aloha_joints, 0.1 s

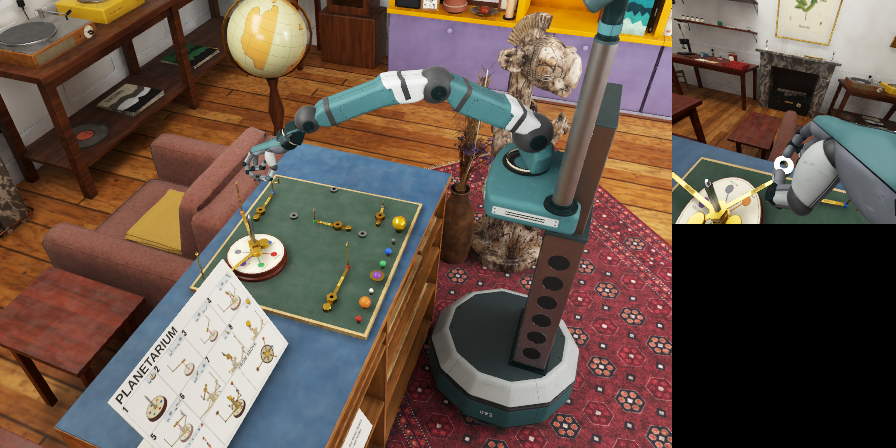R joints -27 53 56 24 46, 764 390 239, 7 52 -85, 99 -15 0, 11, tips 18 29 107, 18 64 108, 7 45 63. Torso joints 667. Base. Camera -15 1523 1241, 32 -68 -66, -92 -39 -4
[-0.463, 0.929, 0.974, 0.418, 0.799, 0.11, 0.018, 0.029, 0.107, 0.018, 0.064, 0.108, 0.007, 0.045, 0.063, 0.667, 0.000, 0.000, 0.000]

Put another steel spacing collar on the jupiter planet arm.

[-0.512, 0.986, 0.873, 0.453, 0.807, 0.00, 0.017, 0.031, 0.105, 0.019, 0.058, 0.105, 0.007, 0.045, 0.063, 0.667, 0.000, 0.000, 0.000]
